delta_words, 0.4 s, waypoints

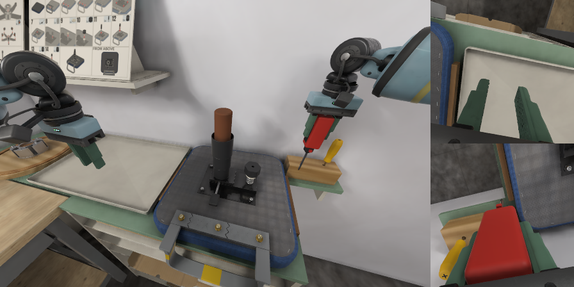R 315 233 386, -2 100 1, -97 -2 25, 42. L -318 253 279, -1 100 -1, -96 -1 26, 32. Base. Head 0 35. Camera 486, 0 57 82, 100 0 0

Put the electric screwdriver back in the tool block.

R right 55 down 5 away 74 tipaway 1 tipright 1 close 10 L right 0 tipaway 0 B500500500 E500500
